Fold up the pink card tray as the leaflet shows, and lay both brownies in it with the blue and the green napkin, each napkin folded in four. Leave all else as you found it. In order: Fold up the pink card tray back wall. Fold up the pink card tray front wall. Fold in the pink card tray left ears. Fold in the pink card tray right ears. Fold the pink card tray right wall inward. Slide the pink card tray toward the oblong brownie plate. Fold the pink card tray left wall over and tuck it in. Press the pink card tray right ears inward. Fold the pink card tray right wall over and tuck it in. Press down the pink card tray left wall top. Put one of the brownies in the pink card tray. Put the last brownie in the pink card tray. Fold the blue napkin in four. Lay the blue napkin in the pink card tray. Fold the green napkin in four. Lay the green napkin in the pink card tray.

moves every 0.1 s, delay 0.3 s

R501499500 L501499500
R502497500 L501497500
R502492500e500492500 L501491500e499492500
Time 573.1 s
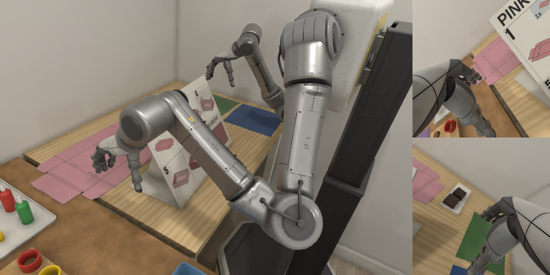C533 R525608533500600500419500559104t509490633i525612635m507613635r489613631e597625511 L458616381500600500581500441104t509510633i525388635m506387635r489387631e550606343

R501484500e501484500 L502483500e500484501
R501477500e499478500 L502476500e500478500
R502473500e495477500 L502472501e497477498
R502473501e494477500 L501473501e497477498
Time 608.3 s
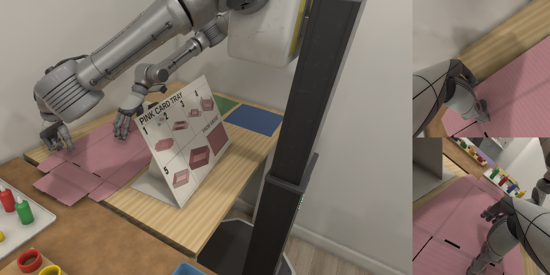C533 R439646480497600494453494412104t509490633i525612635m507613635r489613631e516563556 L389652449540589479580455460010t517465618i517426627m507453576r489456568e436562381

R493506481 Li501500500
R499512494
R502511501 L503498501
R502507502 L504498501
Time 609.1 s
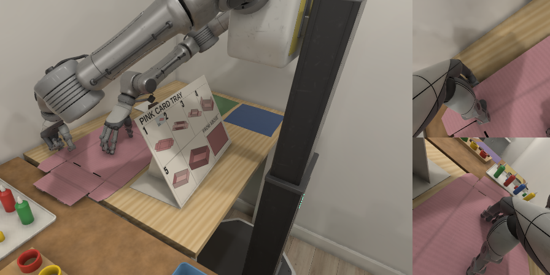C533 R432651465500600500455500411104t509490633i525612635m507613635r489613631e505564538 L389652449540589479580455460010t517465618i518424627m507453576r489456568e437562381

R502507501 Li500503500
R502507501
R502506501m499501501 Li500505499
Li500506498
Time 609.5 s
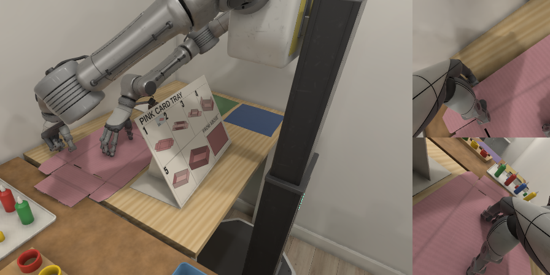C533 R432653465499600499455499411104t509490633i525612635m507612635r489613631e505565537 L390653449541589479580454460011t517465618i517422628m507453576r489456568e437562381

Li500507498
Rm499501502 Li501507498
L501497500i501508497
R503504501502500498500 L503495499501500501500i502508497
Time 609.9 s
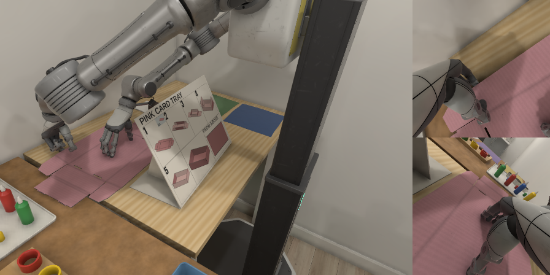C533 R432654465498600498455498411104t509489633i525612635m507612634r489613631e506566537 L390653449541589479579454460011t517465618i517422628m507453576r489456568e437562381

Rm498502501 L504493498502499503500
Rt500501500 L505491498502499504500i502508497
R502505501 L507490498502500505500i501509497
L508489497503500506500
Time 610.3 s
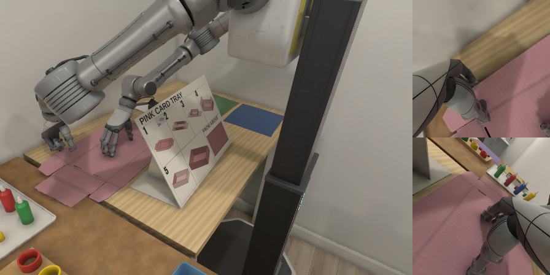C533 R432654465498600498455497411104t509489633i525612635m507612635r489613631e506566537 L390652449540589480580455460011t517465618i517423627m507453576r489456568e437562380

R502505501 L509490497503500506500t500501500
L512490496503500506500t498508504i501507495m500500502r500500501e506498482
L514490495503500507500t498508502i502509494r500500502
L515490495504500507500t498512505i502504494m500500503r500500502
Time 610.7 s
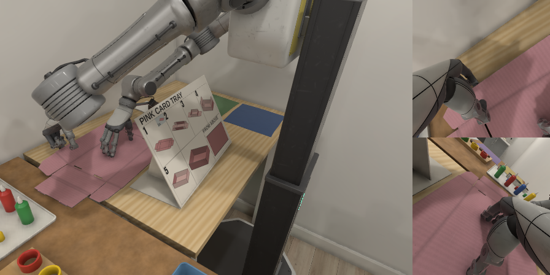C533 R432654465498600498455497411104t509490633i525612635m507613635r489613631e506566537 L392649447534593483583462459011t517465618i517422627m507453576r489456568e439562374

L516490495504501507500t499505500i502507495r500500502
Rm497501502 L516490495504501506500t499507503i501502496
Rt500502500 L516492494503500506500t497513506i500497504m500500501
L514494494503500506500t498511507i500494508r500500501
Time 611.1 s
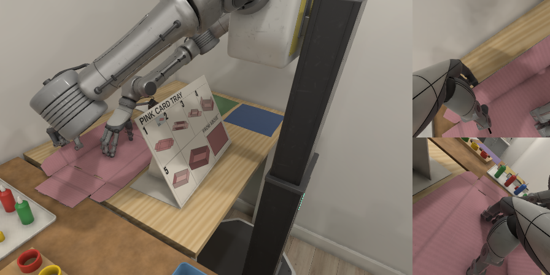C533 R432654465498600498455497411104t509490633i525612635m507613635r489613631e506566537 L396646445525596488586472458023t515476623i517421624m507453578r489456570e443562366

Rm497498501 L514496495502500505500t498510505i501496508m500500501
Rm497497501 L514498494502500503500t499503502i501500505
Rt500499501m497496501 L513499494501500502500i501505503
Rm497495501 L514500494501500502500i501509502
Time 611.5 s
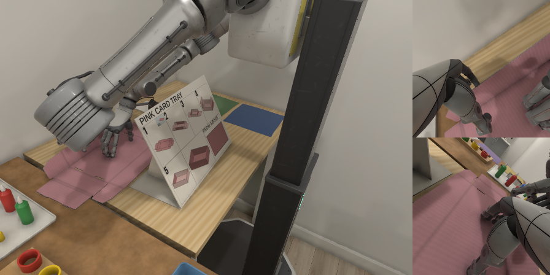C533 R432654465499600498455498411104t509491633i525612635m507616636r489613631e506566537 L401643444517598491588481457038t513487628i516411628m507453579r489456571e448563358

Rt500499500 L515501494i500512501
Rm498495501 L514503493i500513500
Rm498495501 L512504494i500514500
Rm498494501 Li500513499
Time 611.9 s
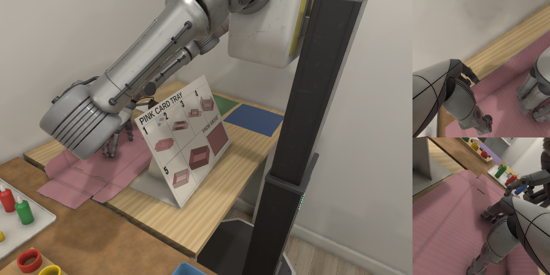C533 R432654465499600498455498410104t509490633i525612635m506615635r489613631e505566536 L405642442512599494589486456046t512489631i517402633m507453580r489456571e452563354

Rt500500499 L505503498i500511499
Rm498493501 Li500509499
Rt500501500 Li500508499
Rt500500501m498492501
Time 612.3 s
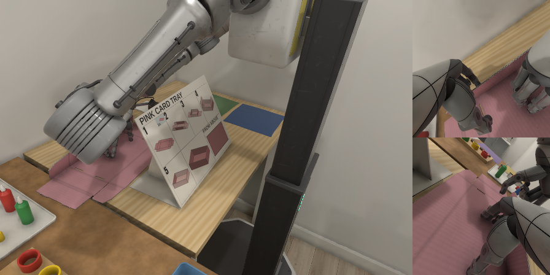C533 R432654465499600498455498411104t509490633i525612635m506615635r489613631e505566536 L408642440512599494589487456042t512489630i517409633m507453580r489456571e455564352

Li500507499
Rm498492502 Li500506499
L500500500i500505499
Rm498492502 L495499503i500504499
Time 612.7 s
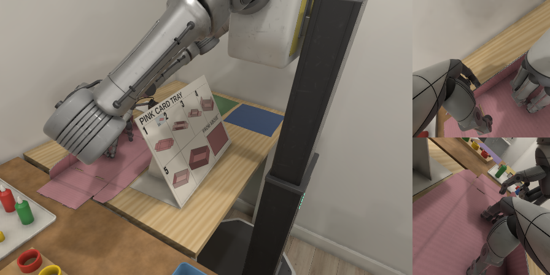C533 R432654465499600498455498410104t509490633i525612635m506614635r489613631e505566536 L408643440512599494589486456041t512489630i516411632m507453580r489456571e455564352

L490499505
Rm499492502 L488500506i500503500e490498510
Rt500499500 L488501507e490499510
Rm499492502 L488502507i500502500e492500511
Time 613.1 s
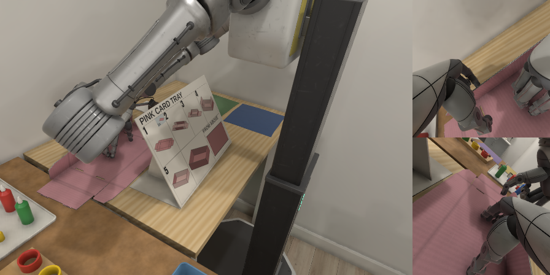C533 R432654464499600498455498411104t509490633i525612635m506614635r489613631e505566536 L406643441513599494589486456041t512489630i516412631m507453580r489456571e454564353

L492502505i501501500
Rm499491502 L497500502
Li501500500
Li500499500
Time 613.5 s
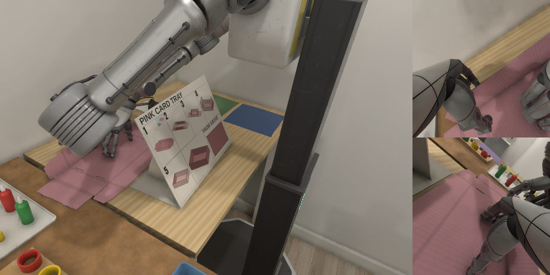C533 R432654465499600498455498411104t509490633i525612635m506614635r489613631e505566536 L401643444513599494589486456041t512489630i516412632m507453580r489456571e450564357

Rm499491501
L502497500499499497500t500502503i500496504
R502505503 L503495499496496492500
L503492499494496489500i500497503
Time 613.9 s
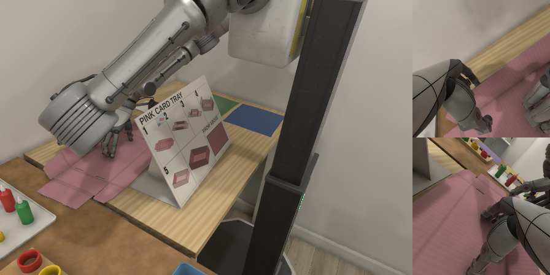C533 R432654464499600498455498411104t509490633i525612635m506613635r489613631e505566536 L400644444513599494589486456042t512489630i517410632m507453580r489456571e450564357

R502505504 L503491499494498487500t500503501i500499501
Rt500501500 L505490498494499487500t499504501i499499501
R502505504 L507489497494500488500t499507500i500496500
L509490497496500490500
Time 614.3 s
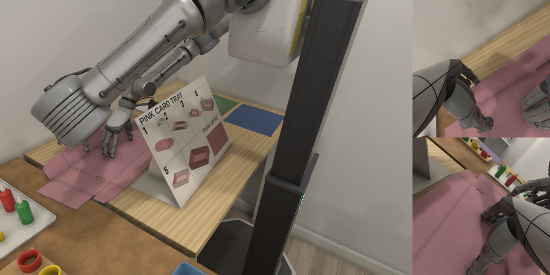C533 R432654464499600498455498411104t509489633i525612635m506613635r489613631e505566536 L402642443525596489588473461048t512492633i517402636m507453580r489456571e446561359

Rt500502500m498491502 L509492497497500493500
L510494496498500496500i499503501
Rt500503501 L510496496498500497500i499505501
Rt501504501 L510498496i499508501
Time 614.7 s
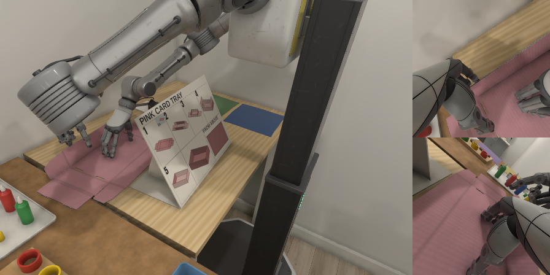C533 R432654464499600498455497411104t509489632i525612635m507613635r489613631e505566536 L405638442540590483583457464059t511498634i517394635m507453580r489456571e441557362

L510499496499500498500i499510501
Rt501504501 L510500496499500497500i500510501
L510500496499500497500i500511502
L511502496499500498500i500512502
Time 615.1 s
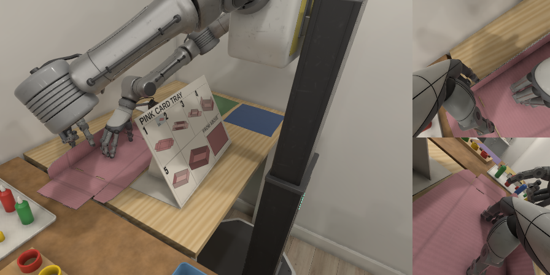C533 R432654465499600498455497411104t509490633i525612635m507613635r489613631e505566536 L409637440543588481581453464060t511499634i516393635m507453580r489456571e441555361

L511503496i500513502
Rm498490503 L510503496i500514502
Li500514502
Li500514501
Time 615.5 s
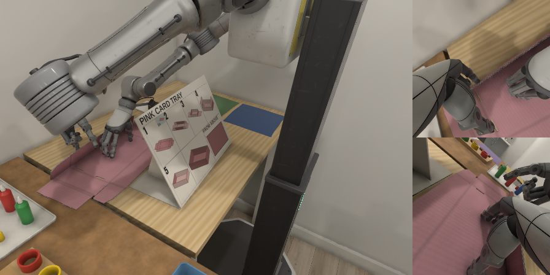C533 R432654464499600498455497411104t509491633i525612635m507613635r489613631e505566536 L412637438545587480579450465059t511499634i516394635m507453580r489456571e441555360

hold
Li501511501
hold
Rm498490501 L502500500i501508501
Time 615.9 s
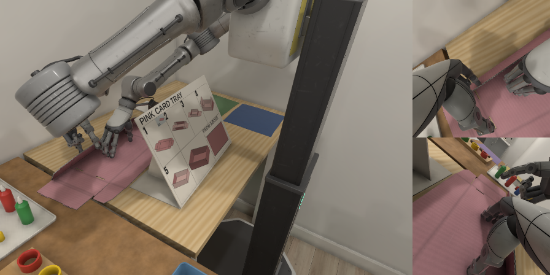C533 R432654464498600498455497411104t509492633i525612635m506613636r489613631e505566536 L413637438545587480579451465057t511499634i516399636m507453580r489456571e442555359

L498498502
L491496505i501507500
L486495507i500506500
L485497508i500504500
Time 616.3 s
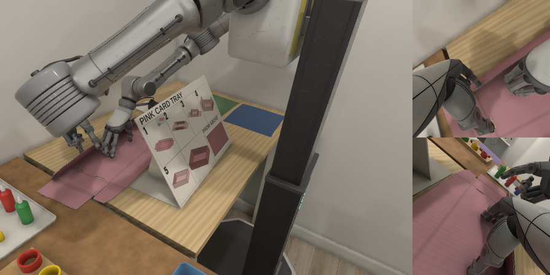C533 R432654464499600498455497411104t509492633i525612635m506613636r489613631e505566536 L413637438546587480579450465056t511499634i516402636m507453580r489456571e442555359

Rm499491502 L484499508i500502500
L484502508i500500501
L489502506i500499500
L495501504i500498500
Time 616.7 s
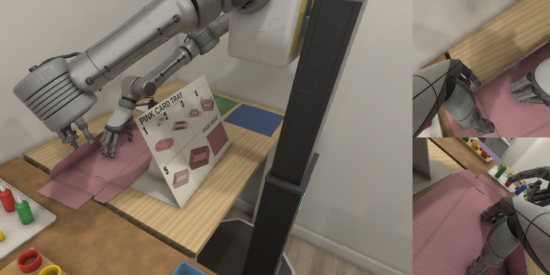C533 R432654464499600498455497411104t509492633i525612635m506613635r489613631e505566536 L407636440546587480579450465054t511499634i516405636m507453580r489456571e440555362

Li500498500
hold
Li501499500
hold
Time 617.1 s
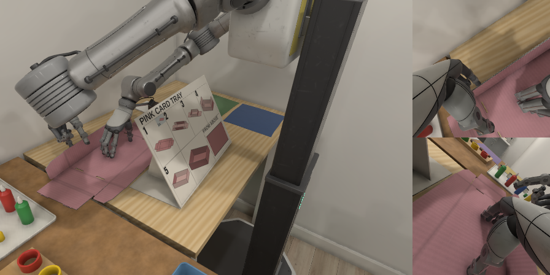C533 R432654464499600498455497411104t509492633i525612635m507613635r489613631e505566536 L403637442546586480579450465055t511499634i516402636m507453580r489456571e438555366

L500500501
L495502503e495499507
L491505505
L490507505
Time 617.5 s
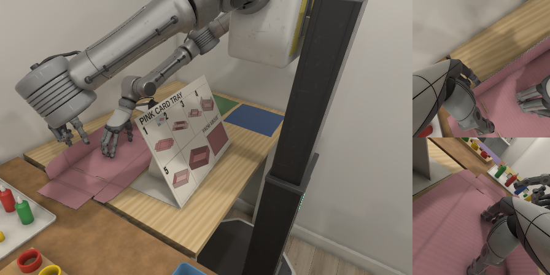C533 R432654464499600498455497411104t509492633i525612635m507613635r489613631e505566536 L403637442546587480579450465057t511499634i517399636m507453580r489456571e438555366

L492506504i499499500
L496503503
Rm498490501
hold
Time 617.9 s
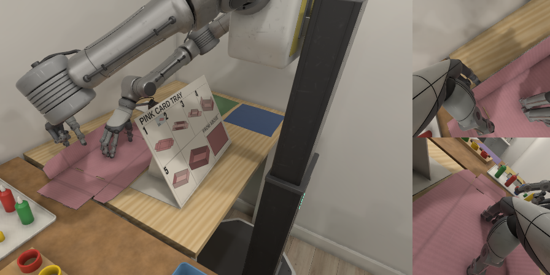C533 R432654464499600498455497411104t509492633i525612635m507613635r489613631e505566536 L399640444546586480579450465056t511499634i517400636m507453580r489456571e437556369

L501499500
R502503504
R502498504
R505494502502500499500
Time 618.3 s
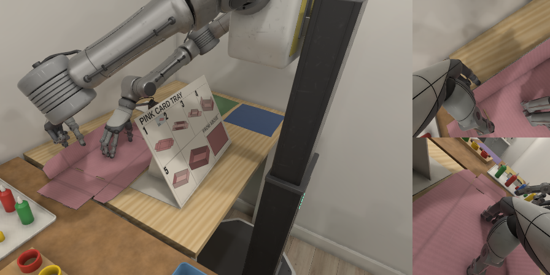C533 R432654464499600498455498411104t509492633i525612635m507613635r489613631e505566536 L399640444546587480579450465057t511499634i516399636m507453580r489456571e436556370

R514495496502498499500t500499500m499495501
R521497491501497499500t499497500m501505500
R524499489500497500500t499496499m502508499
R521501491500497500500m502507499
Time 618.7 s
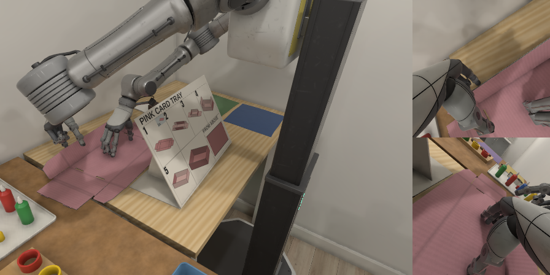C533 R433653465499600499456499410098t509494634i525612635m505604636r489613631e505566537 L398640444546587480579450465057t511499634i516399636m507453580r489456571e436556370

R513503495t500499500
R505505498m500502500 L503499500
R501505500 L507497498
R501506501 L510494496
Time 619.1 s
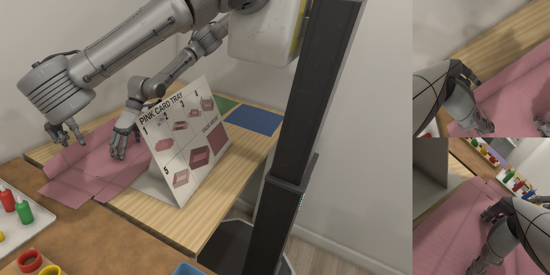C533 R441653461500600500459500409104t509490633i525612635m506611636r489613631e509568539 L399640444546587480579450465057t511499634i516399636m507453580r489456571e436556370

L512493495
Rm499503501 L513493495
L513494495i500502500
L513496494i501503500
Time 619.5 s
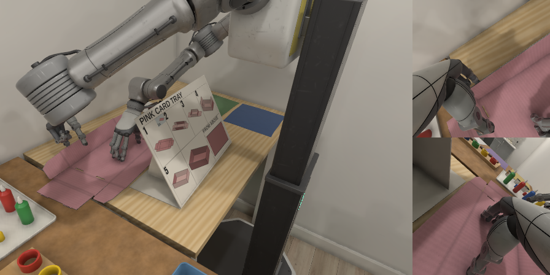C533 R442654461499600498460498408104t509490633i525612635m507611635r489613631e509569539 L401638443546587480579450465058t511499634i516397635m507453580r489456571e437556368

Rm499504501 L514497494i501505500
L515498494
Rm498505501 L515500495i500507501
L514502495
